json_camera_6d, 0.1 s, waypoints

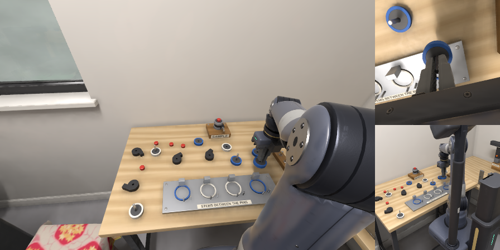R 294 127 603, 0 78 62, 100 -5 6, 7. Base. Camera 584, 0 -79 -62
{"arm": {"position": [0.294, 0.127, 0.603], "rotation": [-0.078, -0.619, 0.781, 0.997, -0.050, 0.059], "gripper": 0.007}, "base": [0.000, 0.000, 0.000]}

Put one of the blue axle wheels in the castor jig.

{"arm": {"position": [0.277, 0.171, 0.556], "rotation": [-0.087, -0.617, 0.783, 0.996, -0.053, 0.068], "gripper": 0.000}, "base": [0.001, 0.000, 0.000]}
